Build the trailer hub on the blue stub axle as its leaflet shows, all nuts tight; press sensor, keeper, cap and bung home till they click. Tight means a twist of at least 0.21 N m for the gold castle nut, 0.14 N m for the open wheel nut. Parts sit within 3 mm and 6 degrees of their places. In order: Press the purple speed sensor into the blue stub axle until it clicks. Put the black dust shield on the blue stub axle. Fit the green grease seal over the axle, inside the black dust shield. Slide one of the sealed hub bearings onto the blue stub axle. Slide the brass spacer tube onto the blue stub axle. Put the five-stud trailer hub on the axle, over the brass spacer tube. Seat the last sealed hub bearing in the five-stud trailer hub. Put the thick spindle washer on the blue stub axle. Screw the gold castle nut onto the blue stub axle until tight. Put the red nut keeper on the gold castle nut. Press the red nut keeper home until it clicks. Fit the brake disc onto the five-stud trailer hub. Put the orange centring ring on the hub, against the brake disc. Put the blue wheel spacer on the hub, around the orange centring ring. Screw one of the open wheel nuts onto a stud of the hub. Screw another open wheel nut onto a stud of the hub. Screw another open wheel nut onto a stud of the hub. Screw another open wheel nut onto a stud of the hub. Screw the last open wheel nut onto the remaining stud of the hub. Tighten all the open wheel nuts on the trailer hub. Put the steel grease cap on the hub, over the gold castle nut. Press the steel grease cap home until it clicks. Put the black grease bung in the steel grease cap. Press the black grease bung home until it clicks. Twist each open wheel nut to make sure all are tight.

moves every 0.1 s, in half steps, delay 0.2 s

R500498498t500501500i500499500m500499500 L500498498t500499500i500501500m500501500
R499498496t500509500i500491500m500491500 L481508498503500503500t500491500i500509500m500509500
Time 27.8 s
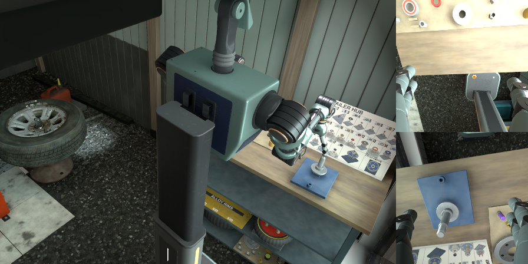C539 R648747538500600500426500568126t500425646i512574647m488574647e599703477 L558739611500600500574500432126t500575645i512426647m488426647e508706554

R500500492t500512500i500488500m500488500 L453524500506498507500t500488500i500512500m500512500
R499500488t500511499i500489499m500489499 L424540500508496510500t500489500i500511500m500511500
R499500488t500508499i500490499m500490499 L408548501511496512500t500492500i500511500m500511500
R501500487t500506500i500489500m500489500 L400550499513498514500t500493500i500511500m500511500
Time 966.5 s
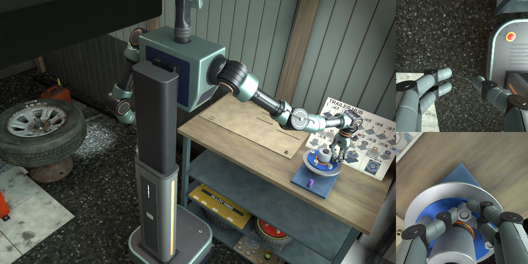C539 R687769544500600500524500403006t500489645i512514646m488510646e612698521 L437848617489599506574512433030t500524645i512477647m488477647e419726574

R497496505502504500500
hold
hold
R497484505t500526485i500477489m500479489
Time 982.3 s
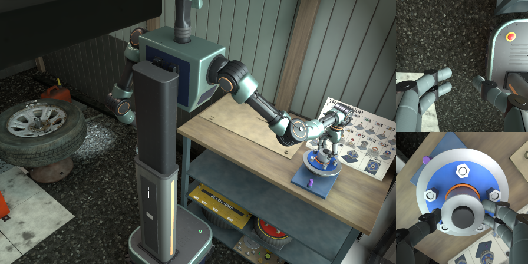C539 R673760544500600500483500599053t500465645i512535647m488535647e606700500 L437848617489599506574512433030t500524645i512477647m488477647e419726574

R496494499500560500500
R496494499500560498500
R496494501500562498500
R496494499500560500500
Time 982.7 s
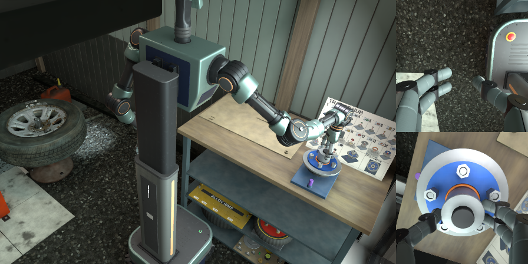C539 R673760544500600500523500597053t500465645i512535647m488535647e606699500 L437848617489599506574512433030t500524645i512477647m488477647e419725574

R496494499500550500500
R498494498500536500500
R496494501500520500500
hold
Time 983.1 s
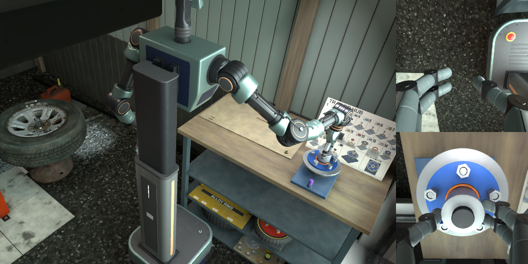C539 R673760544500600500558500582053t500465645i512535647m488535647e606699500 L437848617489599506574512433030t500524645i512477647m488477647e419725574

R496494499500502500500
hold
Rt500513497i500490498m500490498
Rt500504500i500496500m500496500
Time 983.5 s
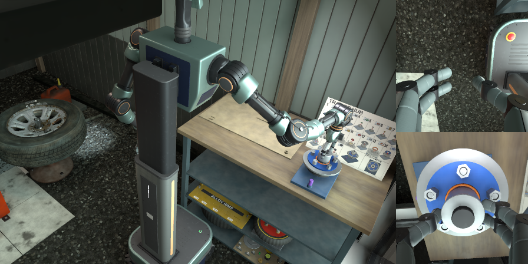C539 R673760544500600501563500578053t500465645i512535647m488535647e606699500 L437848617489599506574512433030t500524645i512477647m488477647e419725574

Rt500499500i500501500m500501500
Rt500498500i500502500m500502500
Rt500497500i500503500m500503500
Rt500496500i500504500m500504500
Rt500496500i500504500m500504500
Rt500497500i500502500m500502500
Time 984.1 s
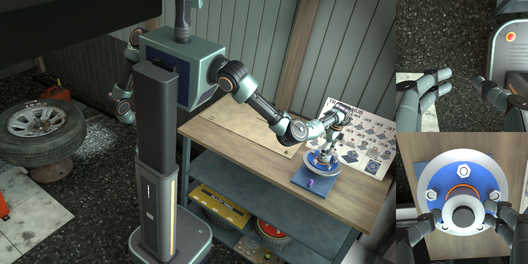C539 R673760544500600500563500578060t500462646i512538647m488539647e606699500 L437848617489599506574512433030t500524645i512477647m488477647e419725574

R498498500
hold
R498494500
R498482500
R498466498
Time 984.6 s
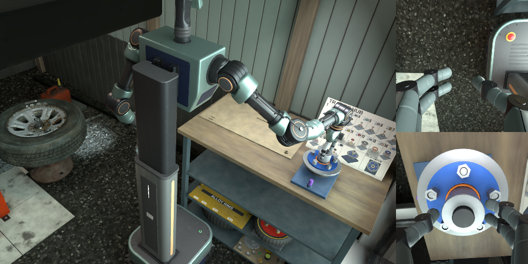C539 R673760544500600500563500578065t500458646i512541647m488541647e606699500 L437848617489599506574512433030t500524645i512477647m488477647e419726574

R496460499
R496464499
R496478501
hold
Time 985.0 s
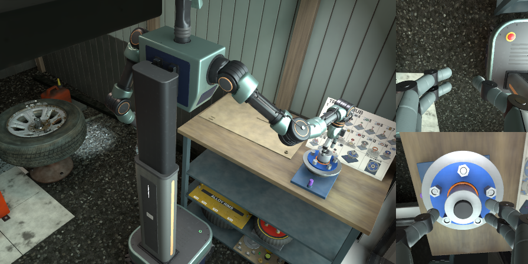C539 R673754544500600500563500578065t500458646i512541647m488541647e607697498 L437848617489599506574512433030t500524645i512477647m488477647e419726574

R498496500
hold
hold
hold
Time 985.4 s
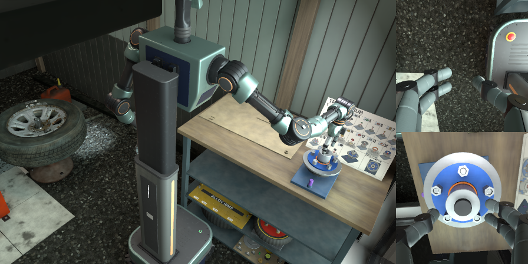C539 R673752544500600500563500578065t500458646i512541647m488541647e608696497 L437848617489599506574512433030t500524645i512477647m488477647e419726574

R498498498
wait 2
R498498502500482500500t500504500i500496500m500496500
R502498508500462500500t500512500i500488500m500488500
R503498512500448500500t500512500i500488500m500488500
R503498514500440498500t500512500i500488500m500488500
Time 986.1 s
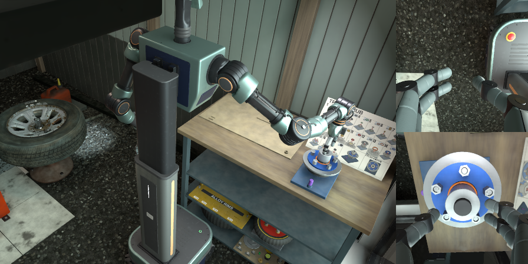C539 R673752544500600500556500583062t500460646i512539647m488539647e608696498 L437848617489599506574512433030t500524645i512477647m488477647e419726574

R505498513500436498500t500508500i500492500m500492500
R505498513500434500500t500510497i500492498m500492498
R503498514500436500500t500503500i500496500m500497500
R503498514500434498500t500507499i500494499m500494499
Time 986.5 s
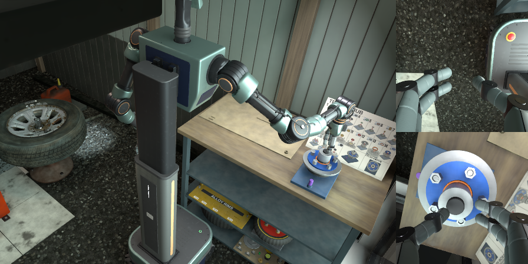C539 R674753547500600500516500599034t500474646i512526647m488526647e608698502 L437848617489599506574512433030t500524645i512477647m488477647e419725574

R503498514500436498500t500519493i500485495m500485495
R505498513500434500500t500503499i500497499m500497499
R505496513500434500500t500494502i500503501m500502501
R505498513500434500500m500506503
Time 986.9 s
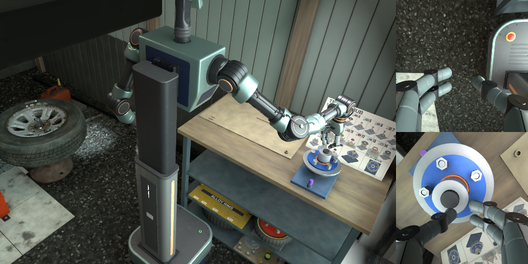C539 R676753550500600500469500595010t500488642i512515644m488515644e609699506 L437848617489599506574512433030t500524645i512477647m488477647e419726574

R505498513500434498500
R503498514500436498500i500501501
R503496514500436500500
R505498513500434500500
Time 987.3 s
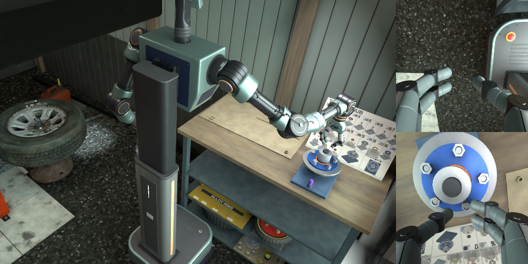C539 R677753553500600500429500570024t500479645i512520646m488520646e609700511 L437848617489599506574512433030t500524645i512477647m488477647e419726574

R505498513502434500500
R503498512500438498500
R503496512500446498500
R502498508500458500500
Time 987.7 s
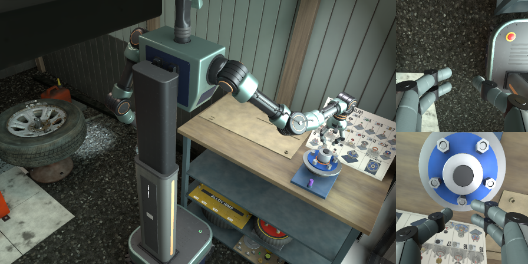C539 R679753556500600501405500531025t500478645i512520647m488520647e610700515 L437848617489599506574512433030t500524645i512477647m488477647e419726574

R501498504500476500500
hold
hold
hold
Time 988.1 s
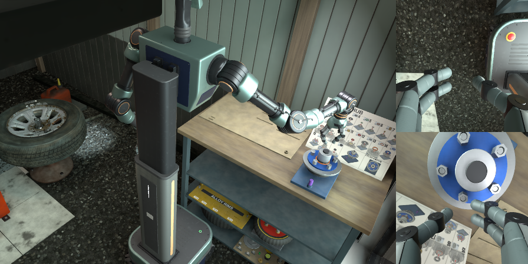C539 R680753557500600500400500506025t500478645i512520647m488520647e610700518 L437848617489599506574512433030t500524645i512477647m488477647e419726574

R498518498500498500500
R498540500500496500500
R497556503500496500500
R498560502
